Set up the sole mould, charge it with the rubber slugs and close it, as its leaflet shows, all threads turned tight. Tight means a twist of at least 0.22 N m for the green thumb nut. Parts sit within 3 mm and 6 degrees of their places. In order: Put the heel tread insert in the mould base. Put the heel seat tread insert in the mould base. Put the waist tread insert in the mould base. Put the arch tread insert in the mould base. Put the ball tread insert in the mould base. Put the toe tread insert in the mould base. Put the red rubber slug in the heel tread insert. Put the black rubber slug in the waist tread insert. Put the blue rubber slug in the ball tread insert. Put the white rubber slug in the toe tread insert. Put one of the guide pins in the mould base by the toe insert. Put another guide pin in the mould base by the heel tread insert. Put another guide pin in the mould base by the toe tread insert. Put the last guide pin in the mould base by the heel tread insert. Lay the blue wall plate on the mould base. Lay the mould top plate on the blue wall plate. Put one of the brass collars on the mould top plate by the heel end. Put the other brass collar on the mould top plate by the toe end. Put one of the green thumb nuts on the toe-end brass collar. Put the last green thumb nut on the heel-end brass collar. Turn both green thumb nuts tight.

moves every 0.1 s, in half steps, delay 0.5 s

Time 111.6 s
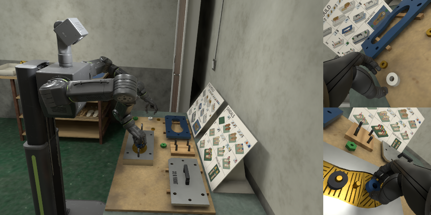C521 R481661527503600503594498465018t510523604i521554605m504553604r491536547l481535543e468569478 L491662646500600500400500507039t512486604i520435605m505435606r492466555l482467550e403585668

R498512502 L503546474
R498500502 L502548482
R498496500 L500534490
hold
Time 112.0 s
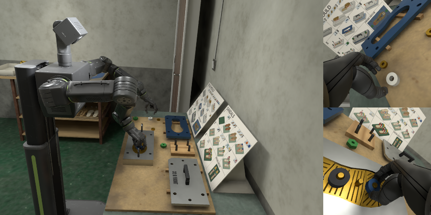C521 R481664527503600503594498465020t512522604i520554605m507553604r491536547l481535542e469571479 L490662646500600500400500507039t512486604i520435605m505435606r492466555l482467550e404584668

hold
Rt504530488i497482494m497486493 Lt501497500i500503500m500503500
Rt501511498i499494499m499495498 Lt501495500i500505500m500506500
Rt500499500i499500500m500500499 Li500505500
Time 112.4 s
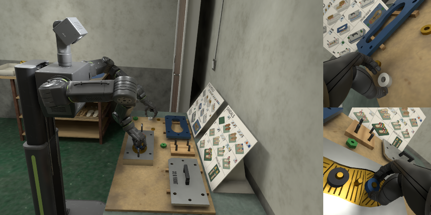C521 R481664527503600503594498465021t512521604i521555606m508554605r491536547l481535542e469571479 L490668642500600500400500507039t512486604i520435605m505435606r492466555l482467550e408585667

Rt500499500i499501500m501501500 Lt500496500i500505500m500506500
Rt500498500i499501500m501502500 Lt500496500i500505500m500506500
Ri500502499m501503500 Li500505500m500506500
R498500500t500495500i500505499m500507500r500499501l500500501 Lt499500500i500501500m500502499
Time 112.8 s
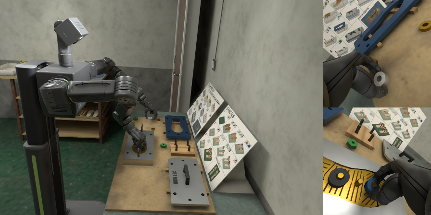C521 R481663527502600503594499465021t512521604i521555606m508554606r491536547l481535542e469570479 L490671642500600500400500507038t512486604i520435605m505435606r492466555l482467550e408586667

Ri499507499m499509500r500499504l501498502 Lt501485496i499507498m499507497r500500499l500500499
Rt501497500i499505500m498506500r500499503l501499503 Lt503470489i498513495m499513493r500500497l500500498
Rt501500500i499502500m498502500r500499505l501498505 Lt505461482i498518493m499518491l501500498
Rr500499504l500499503 Li498518493l501500498
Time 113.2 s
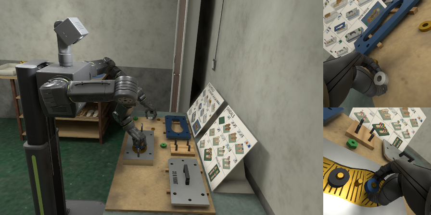C521 R481663527502600503594499465026t512518604i521558606m508556605r491536547l481535542e469570479 L490670642500600500400500507027t513482604i520442606m505442606r492466555l482467550e408586667

Ri500499500m499499500r500499504 Li498519493m500518492r500500498l501499498
Rl500500501 Lt504466484r500500498
Rr500500502l501500501 Li497520493r500500498l500500498
hold
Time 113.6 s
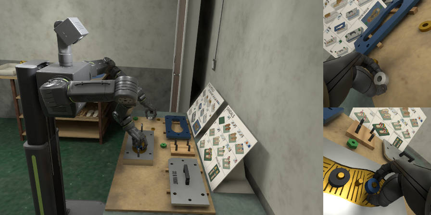C521 R481663527502600503594499465037t512514604i520564605m507564605r491535550l482534544e469570479 L490670642500600500400500507023t513480604i520444605m505444605r492466554l482467549e408586667

Rl501500501 Li497519493m497519491r500500498l500500498
Rl500500502
R498488498t500501500 L498488492t503470487i497516494m497516492r500500498l500500498
R498468498 L496470480t503474490i496513495m498514494r499499498l500499498
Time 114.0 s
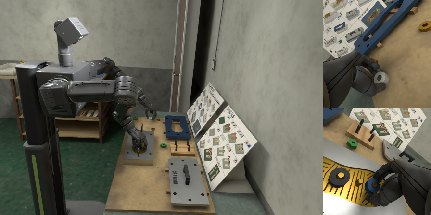C521 R481663527502600503594499465036t513515604i520563605m506563605r491534554l481533547e469570479 L490670642500600500400500507020t513477604i521444605m507444605r492466551l483466547e408586667

R514448498i500499500m500499500e490458490 L495448452t503476491i496512496m499512495
R542440501498500502500t500506499i500496499m500497499r500500499l501500499 L492430418t502478492i498512496
R580450504t500502500i500497500m500498500r501500500l501500500 L490420388t502479493i499512496m501510496r500499499
R612468506498500504500i500499500e494480496 L491416370t501480494i499511497
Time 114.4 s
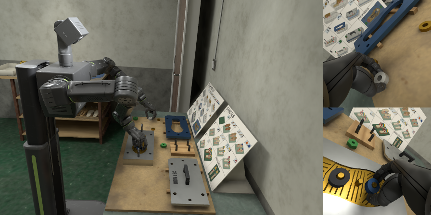C521 R481663527502600503594499465036t513515604i520563605m506563605r491534556l482533549e469570479 L490670642500600500400500507020t513477604i522445605m506445605r492466549l482466545e408586667

R634486507t500505500i500497500m500497500r500500499l500500499e502504508 L489420360t501481494m500509497r500499499
R642494511500498502500t500503500i500496500m500496500r499500500l500500501e508528510 L489426356i499510497
R644498511498498502500t500503500i500495500m500495500e512552508 L487440350r500499500
R642498509i500499500m500498500r500500501l500500501e514572508 L485452346t501481494
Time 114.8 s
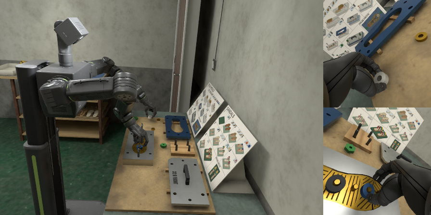C521 R483657527502600502594499465033t513517604i520562605m505562605r491534556l482533550e468565477 L490664636500600500400500506021t513478604i519444605m504445605r491465548l482465543e407585667

R626502505498500502500t500505499i500498499m500498499r500500499l500500499e514580514 L486466342
R600508502t500500501i500498500m500498500r501500500l500500499e510562522 L486480340
R564512499t500499500i500499500m500499500e507546524 L486492338
R532510501t500506499i499497500m500496500r500500499e504524516 L486498338e635484379
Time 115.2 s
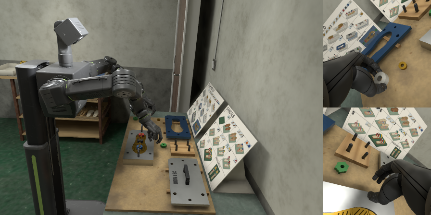C521 R503653529500600501594501465025t513521604i520558605m505559605r492534555l482533549e467564477 L489651614500600500400500506022t513479604i520444605m505445605r492464547l482465543e413583666

Rt500502500i500499500m500499500r499500500l500500501 L484504338e631454357
Rt500505499i500498499m500498499l501500500 L484512338e622432329
R498500498t501510497i500495498m500495498r500500498l500500498 L486522340e602436314
Rt500501500i500500501m500499500r501500500l501500500 L486530342e578452306
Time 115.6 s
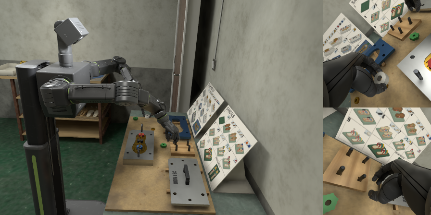C521 R525653531497600500594502466019t513524604i520555605m505556605r492534555l482533550e469575479 L487644589500600500400500506022t513479604i520444605m505445605r492464547l482465543e432581657

Rt500504499i500498500m500498500r500500499l500500499 L485536344e556472309
Rt499493502i500503501m500504501r500500502l500500501 L485542348e538500321
Rm500503501l500500501 L487542358e521520342
Rr500500501 L487538378
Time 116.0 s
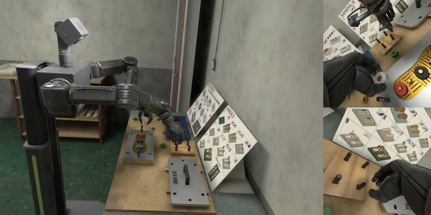C521 R529654531498600500594502466015t513526604i520553605m505553605r491534555l482533550e470577481 L485645562500600500400500506022t513479604i520444605m505445605r492464547l482465543e454575635

L488528412
L491514450
hold
Lt502482495m500507497
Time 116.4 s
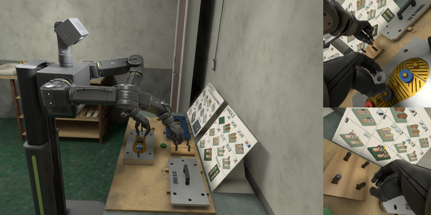C521 R529655531498600500594502466009t513530603i520551605m505551604r492534554l482533549e470578481 L483651536500600501400500506022t513479604i520444605m505445605r492464547l482465543e466569603

hold
hold
hold
hold
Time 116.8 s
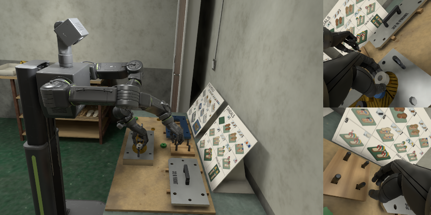C521 R529655530498600500594502466017t512525604i520554605m505554605r492534556l482533550e470578481 L482656519500600501400500506021t512478604i521444605m505446605r492464547l482465543e467574586

R498498502 L500500504
hold
Lt503482495i497510497
hold
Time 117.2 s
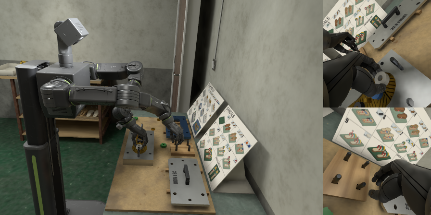C521 R529655531498600500594502466017t512525604i520554605m505554605r492534556l482533550e470578481 L481656519500600500400500507021t512479604i521444605m505446605r492464547l482465543e467575586

hold
L496502504498500498500t504472489i498516494m500511495
L496508506498500496500t505464483i498520492m499515493
L496518506498500496500
L498528504t505463482i497522491m499518492
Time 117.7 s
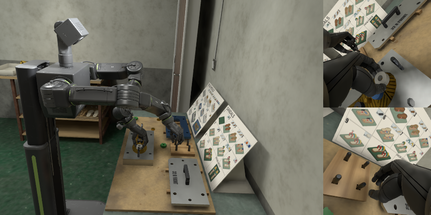C521 R529655531498600500594502466017t512525604i520554605m505554605r492534556l482533550e470578481 L482657519500600500400500507021t512479604i520444605m505446605r492464547l482465543e467575586

L498534502
L498538502
L498540502
L498546502i497520493m500518491
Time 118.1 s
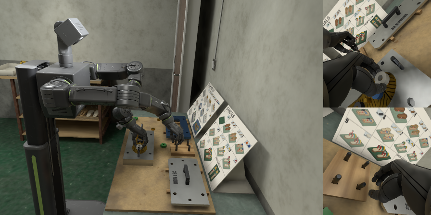C521 R529655531498600500594502466017t512525604i520554605m505554605r492534556l482533550e470578481 L482657520501600499400501507020t513478604i520444605m505446605r492464547l482465543e467575586

R500500500 L498542500
hold
hold
L498526502
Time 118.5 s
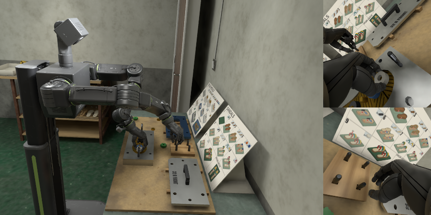C521 R529654531498600500594502466017t512525604i520554605m505554605r492534556l482533550e470578481 L482661520502600499400502507018t512477604i520445605m504447605r492464547l482465543e467578586

L498512502
L498500502t504470488i497516495m501513494
L498496502t501489497i499506498m501505498
Lt500501500i500499500m499500500
